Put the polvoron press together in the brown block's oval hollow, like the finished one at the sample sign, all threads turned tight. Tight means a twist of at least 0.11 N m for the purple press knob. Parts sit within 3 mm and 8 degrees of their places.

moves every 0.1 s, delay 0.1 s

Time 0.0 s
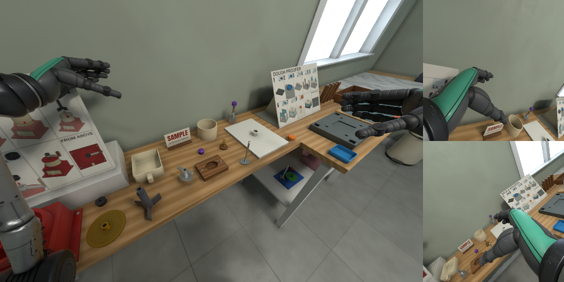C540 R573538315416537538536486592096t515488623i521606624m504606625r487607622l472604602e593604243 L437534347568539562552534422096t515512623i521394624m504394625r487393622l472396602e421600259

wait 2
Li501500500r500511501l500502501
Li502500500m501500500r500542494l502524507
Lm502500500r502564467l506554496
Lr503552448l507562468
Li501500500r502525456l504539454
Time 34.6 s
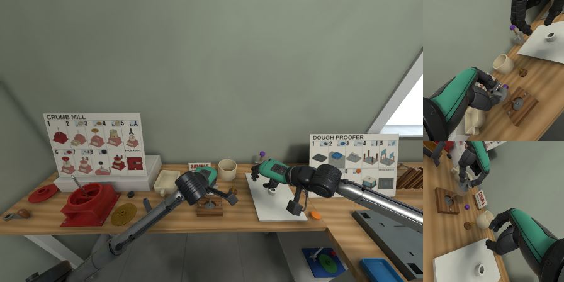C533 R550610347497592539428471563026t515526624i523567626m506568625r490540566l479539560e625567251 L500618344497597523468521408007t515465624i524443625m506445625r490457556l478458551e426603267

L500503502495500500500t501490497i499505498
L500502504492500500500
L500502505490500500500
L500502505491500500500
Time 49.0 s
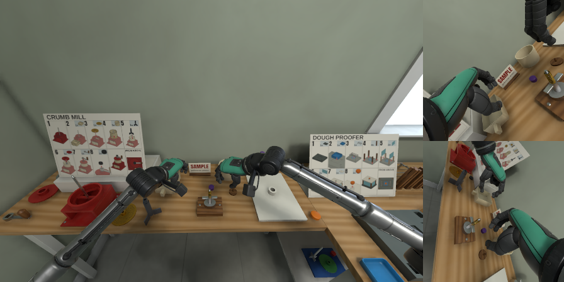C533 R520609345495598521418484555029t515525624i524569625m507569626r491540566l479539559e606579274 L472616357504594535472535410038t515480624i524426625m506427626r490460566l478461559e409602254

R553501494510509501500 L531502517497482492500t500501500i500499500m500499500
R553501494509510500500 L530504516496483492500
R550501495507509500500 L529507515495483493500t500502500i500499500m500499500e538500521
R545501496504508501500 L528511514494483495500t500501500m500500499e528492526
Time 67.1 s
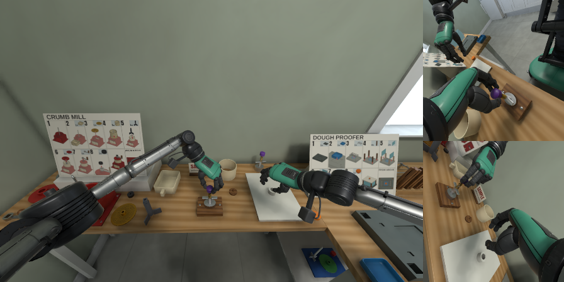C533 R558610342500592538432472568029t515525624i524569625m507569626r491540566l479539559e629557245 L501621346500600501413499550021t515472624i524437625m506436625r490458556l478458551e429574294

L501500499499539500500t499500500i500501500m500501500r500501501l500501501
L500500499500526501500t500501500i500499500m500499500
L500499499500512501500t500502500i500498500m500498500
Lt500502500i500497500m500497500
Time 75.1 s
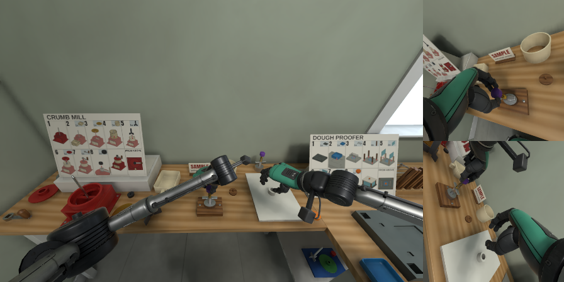C533 R558610342500592538432472568029t515525624i524569625m507569626r491540566l479539559e629557245 L500620345500600501553500415022t515471624i524434626m506434625r490460563l479461557e437588288

L500500500500522500500m500503499l501499498
L500500500500535500500r500500497l500500498e466493496
L500501500500546500500t500492498r500500497l500500498
L500501500500552500500
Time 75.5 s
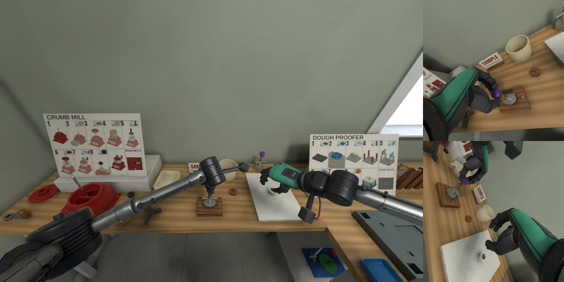C533 R558610342500592538432472568029t515525624i524569625m507569626r491540566l479539559e629557245 L500621346500600500517500401021t516471624i523434625m506435624r490460560l479460554e429586287

L500501499500553499500i500505499r500499497l500499498
L500500500500553499500e468483494
L500500500500553499500
L500500500500552499500r500499499l500499499
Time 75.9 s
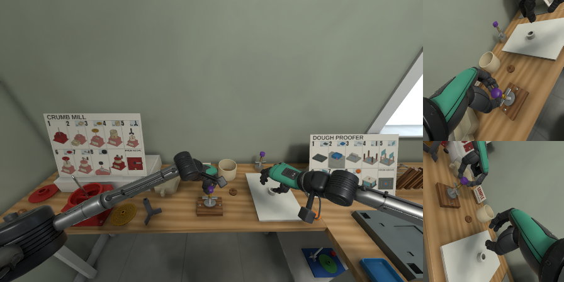C533 R558610342500592538432472568029t515525624i524569625m507569626r491540566l479539559e629557245 L501621345499600499443499418021t516471624i524434625m506435624r490459557l479459552e414581284

L500500500500551499500
L500500501500551499500
L501500501500552499500r499499499
L501500500499553499500
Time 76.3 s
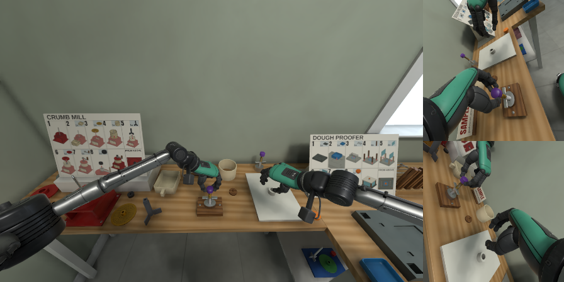C533 R558610342500592538432472568029t515525624i524569625m507569626r491540566l479539559e629557245 L500621346499600500402499478021t516471624i524434625m506435624r490459557l478459551e413575287

L501500500499553499500
L501500500500553500500
L501500499500553500500t499493498r500499500
L501500499500547500500t500497500i500502500m500501500
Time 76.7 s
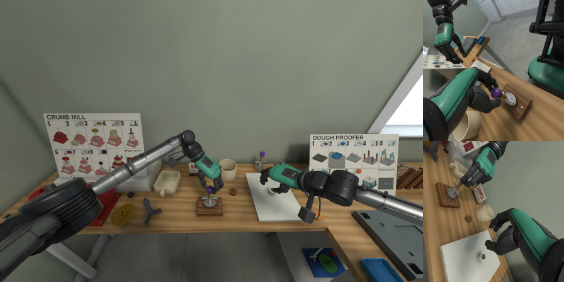C533 R558610342500592538432472568029t515525624i524569625m507569626r491540566l479539559e629557245 L501621346500600500415500552021t516471624i524434625m506435625r490458556l478459551e429572295

L500500499500537501500t500501500i500499500m500499500r500501500
L500500499500523501500r500501500
Lt500501500i500498500m500498500
L499500500500502501500t500502500i500498500m500497500
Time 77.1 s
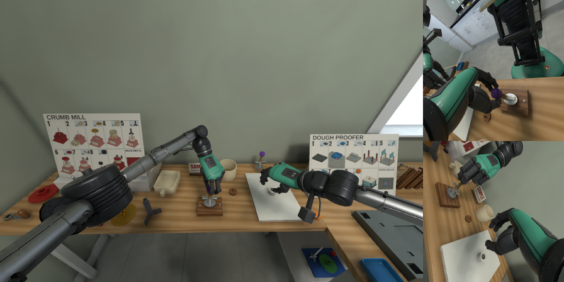C533 R558610342500592538432472568029t515525624i524569625m507569626r491540566l479539559e629557245 L501621345501600500447501585024t516473624i524433625m506434625r490459556l478459551e446566300

Lt500504500i500496500m500496500
Lt500505500i500496500m500495500r500501504l500501501
Ll501502505
L500499500500498500500r500501507l500501504
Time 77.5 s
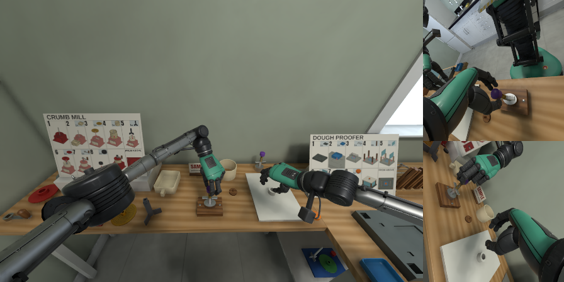C533 R558610342500592538432472568029t515525624i524569625m507569626r491540566l479539559e629557245 L501621346500600500447500585033t516477624i524429625m506430625r490459558l478459552e447566300

L500499500500488500500t499501500l500501503
L500500500500476501500r500500504l500500502e471508495
L499500499500463501500r500500502
L499500499500453500500r500500502l501500502
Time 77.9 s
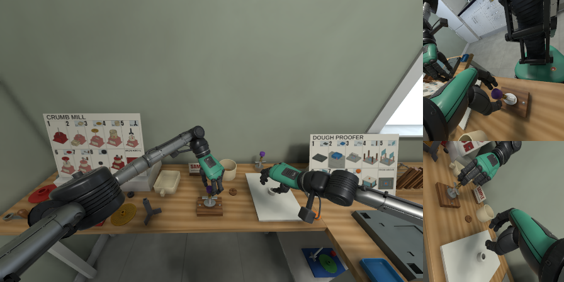C533 R558610342500592538432472568029t515525624i524569625m507569626r491540566l479539559e629557245 L501621346498600500428499570035t515478624i524428625m506428625r490460564l478460556e441568299

L499499500500447499500
L499499500500446499500l500500502e452510478
L500499499500447499500
L500500499500447499500
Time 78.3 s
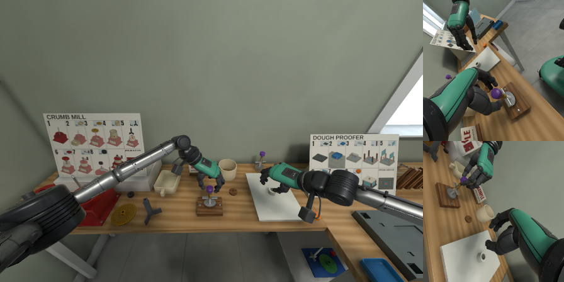C533 R558610342500592538432472568029t515525624i524569625m507569626r491540566l479539559e629557245 L500621346498600499400498502035t515478624i524428625m506428625r490460566l478460558e421574292

L501500499501448499500e478509483
L500500499501449499500e491516485
L500499500500449499500
L500499500500447500500
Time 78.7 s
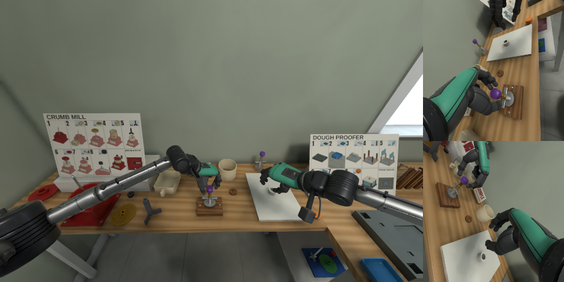C533 R558610342500592538432472568029t515525624i524569625m507569626r491540566l479539559e629557245 L500621345500600499426499433035t515478624i524428625m506428625r490460566l478460559e412577284

L500500500501447500500
L500500500501447501500
L500499500500446501500e538511511
L500500500500447501500t500498500i499503500m500501501
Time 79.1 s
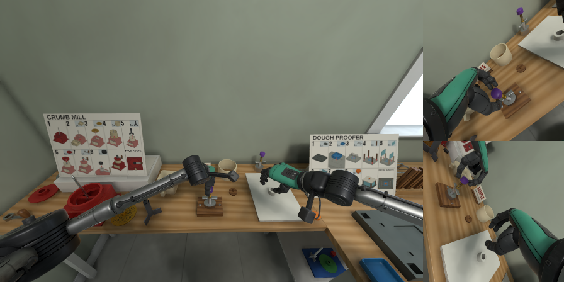C533 R558610342500592538432472568029t515525624i524569625m507569626r491540566l479539559e629557245 L500621345501600499494499400035t515478624i524428625m506428625r490460566l478460559e419584284

L500499500500455501500t500492500i499508500m500507501e540504510
L500500499500466501500t500489500i500511500m500511500
L500500499500481502500t500495499i500502499m500502499
Lt501492498i499503499m500502498r500500497l501500498
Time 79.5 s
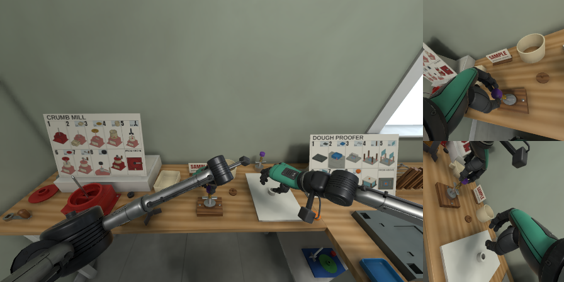C533 R558610342500592538432472568029t515525624i524569625m507569626r491540566l479539559e629557245 L500620345502600501550500414023t514473625i524435626m506435626r490460566l478460559e434587288

L499501500
L499500500499502500500t502494499i499504499r500500497l501499497
L500501500499511500500t501496499m500502500r500500497
L500501500500523500500l500500498
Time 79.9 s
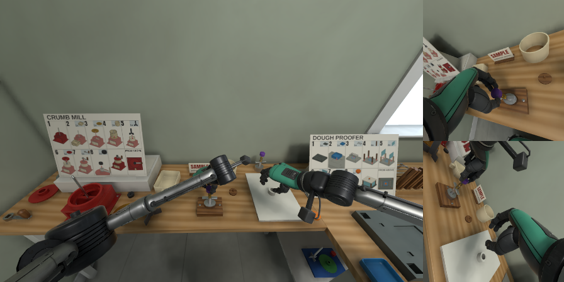C533 R558610342500592538432472568029t515525624i524569625m507569626r491540566l479539559e629557245 L500620345501600500550499413022t515471624i523434625m506434625r490460563l479460556e436587288

L500501500500537500500r500500497l500500498
L500501500500547500500t500494499l500500498e458489493
L500501500500552500500t500493498i500504499r500499498l500499498
L500501500500553500500t500492498r500499498l500499498
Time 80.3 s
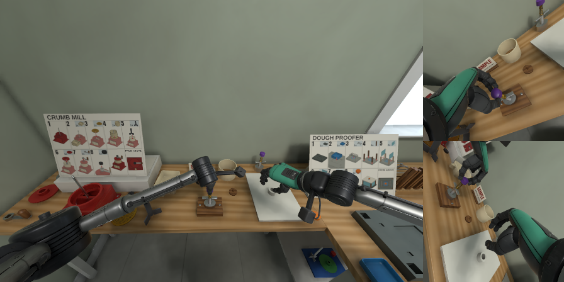C533 R558610342500592538432472568029t515525624i524569625m507569626r491540566l479539559e629557245 L501621346500600499496499400022t515472624i523434625m506435625r490460560l479460554e424584286

L500501500500553499500i500505499m500502499r500499498l500499498
L500501500500553499500r500499498l500499498
L500500500500552499500
L500500501500551499500
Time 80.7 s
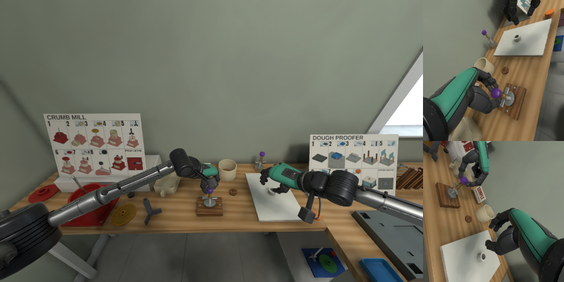C533 R558610342500592538432472568029t515525624i524569625m507569626r491540566l479539559e629557245 L501621345499600499427498431022t515471624i524434625m506435624r490459557l478458552e412578284

L500501501500552499500r500499499
L501500501500553499500
L501500500499553499500
L501500500499553499500
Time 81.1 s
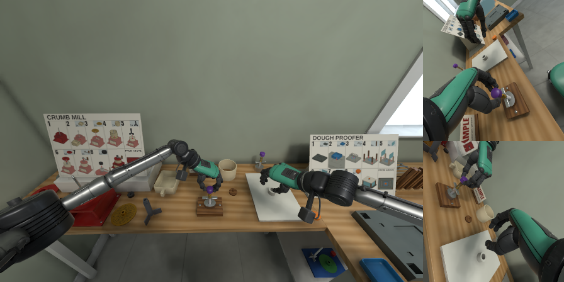C533 R558610342500592538432472568029t515525624i524569625m507569626r491540566l479539559e629557245 L500621346499600500400499500022t515471624i524434625m506435624r490458556l478458551e417575289

L501500499500553500500
L501500499500553500500t500494499i499504499m500501500r499499499
L501500499500546501500t500498500i500502500r500499500
L501500499500536501500t500501500i500499500m500499500r500501500
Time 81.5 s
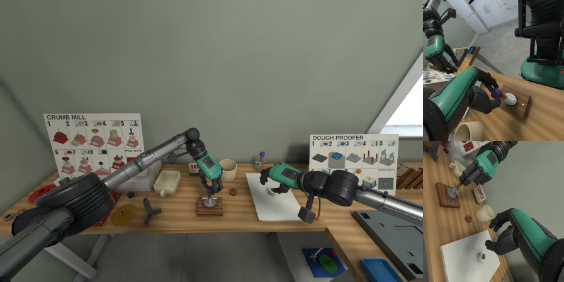C533 R558610342500592538432472568029t515525624i524569625m507569626r491540566l479539559e629557245 L501621346500600500427500568022t515472624i524434625m506435625r490457556l478458551e435570297

L500500499500521501500t500501500r500501500
Lt500501500i500498500m500498500
L499500500t500502500i500497500m500497500
Lt500504500i500496500m500496500
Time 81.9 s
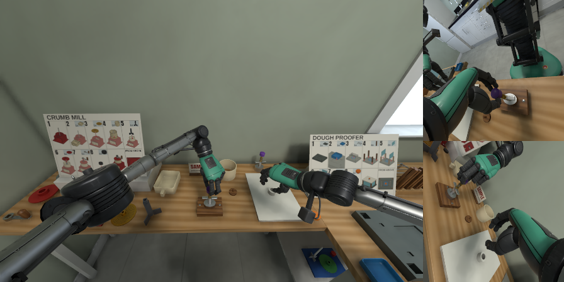C533 R558610342500592538432472568029t515525624i524569625m507569626r491540566l479539559e629557245 L501621345500600500447500585025t515473624i524433625m506433625r490458556l478458551e446566300

hold
hold
L500499500499489500500i500499500m500498500r500500503l500500502e487502499
L500499500499476500500t500501500i500499500r500501504l501502505
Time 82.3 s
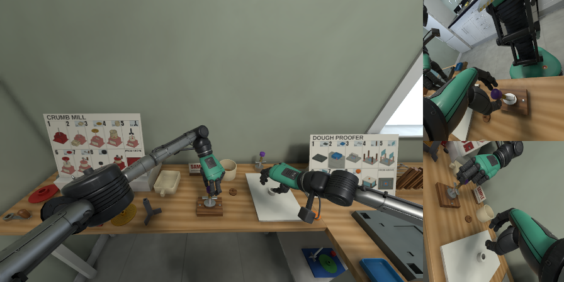C533 R558610342500592538432472568029t515525624i524569625m507569626r491540566l479539559e629557245 L501621345499600500445499584032t515477624i524429625m506430625r490458556l478458551e446566300

L499500500500462500500r500501507l501503505
L499500500500452499500t500501500l501502505
L499499500500448499500t500501500r500501504l500500503e447514480
L499499499500447499500r500500502l500500502
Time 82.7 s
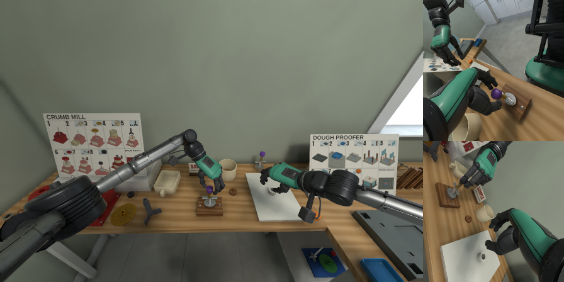C533 R558610342500592538432472568029t515525624i524569625m507569626r491540566l479539559e629557245 L501621346499600500408499540034t515478624i524428625m506428625r490459563l479461557e431571296

L500500499500447499500r500500502l500500502
L500499499500447499500r500500502
L500499499500448499500e479510482
L500500499500449499500
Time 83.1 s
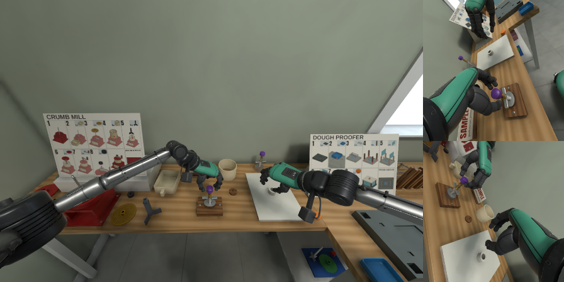C533 R558610342500592538432472568029t515525624i524569625m507569626r491540566l479539559e629557245 L500620345499600499406499465035t515478624i524428625m506428625r490460566l479461559e414574288

L501500500501448499500
L501500500501447500500
L501499500501446500500
L500499501500446500500
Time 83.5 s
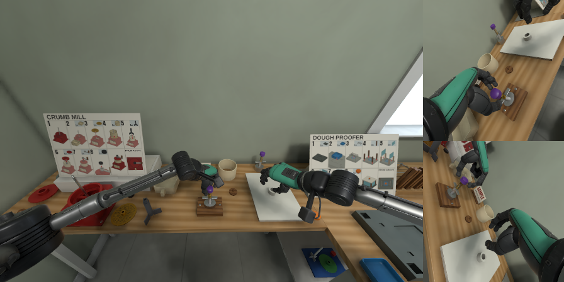C533 R558610342500592538432472568029t515525624i524569625m507569626r491540566l479539559e629557245 L501621345501600499456500410035t515478624i524428625m506428625r490460566l479461560e413580284

L500500500500447501500
L499500500500448501500t500498500i500502500m500501500e543508512
L500500500500455501500t500493500i500508500m500507500
L500499500500465502500t500489500i500511500m500511500
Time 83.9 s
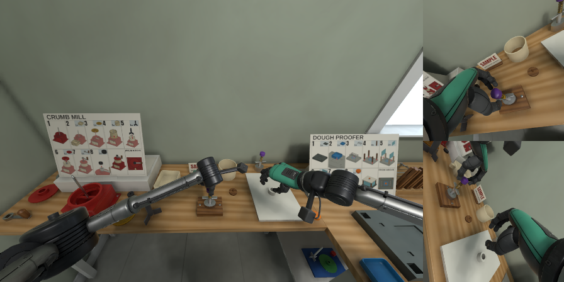C533 R558610342500592538432472568029t515525624i524569625m507569626r491540566l479539559e629557245 L500620346502600500530500405033t515477624i524429625m506429625r490460566l479461560e427586287

L500500499500480502500t500499500i499500500m500499500
Lt501495499i499501499m500500499r500500499l500500499
Lt501492498i499502499m500501499r500500497l501500497
L499500500499502500500i500505499m500504499
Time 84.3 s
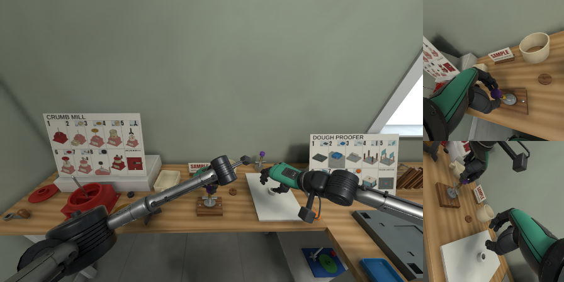C533 R558610342500592538432472568029t515525624i524569625m507569626r491540566l479539559e629557245 L500620345501600501552500415024t515472624i523433625m506433624r490460566l479461559e436587288

L500500500500512500500t500496499i500504499m500502500r500500497
L500501500500523500500r500500497l500500498
L500501500500537500500l500500498e465492495
L500501500500547500500t500495499m500502500r500500497l500500498
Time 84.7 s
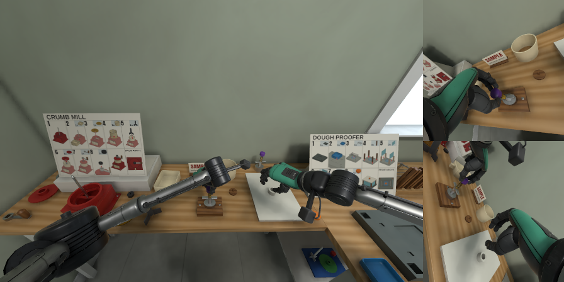C533 R558610342500592538432472568029t515525624i524569625m507569626r491540566l479539559e629557245 L501621345501600500531500405022t515472624i524435625m506434625r490460562l479460556e432586288

L499500500500552500500t500494499l500499498
L500501500500553500500t500493498r500499497l500499498e463484492
L500501500500553499500m500502499l500499498
L500500500500553499500i499504500m500503499l500499498
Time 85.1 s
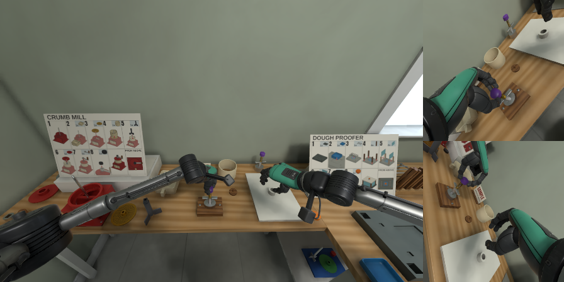C533 R558610342500592538432472568029t515525624i524569625m507569626r491540566l479539559e629557245 L501621346499600500458499409022t515471624i524435625m506434625r490460559l479459553e416581285

L500500501500552499500r500499498
L500500501500551499500
L500500501500551499500
L500500501500552499500t500493499r499499499l500499499
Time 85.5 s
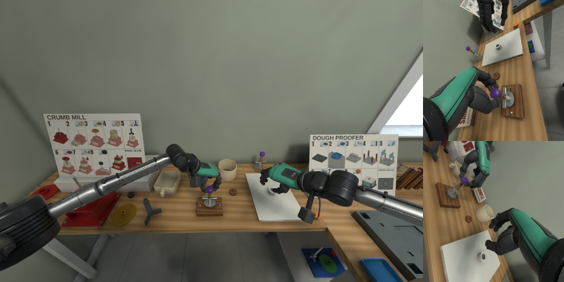C533 R558610342500592538432472568029t515525624i524569625m507569626r491540566l479539559e629557245 L501621345499600500407499463021t515471624i523435626m506434625r490458557l478459552e412575286

L501499500499553499500
L501500500499554499500
L502500500500554500500
L502500499500553500500t500494499i500503499r500499500
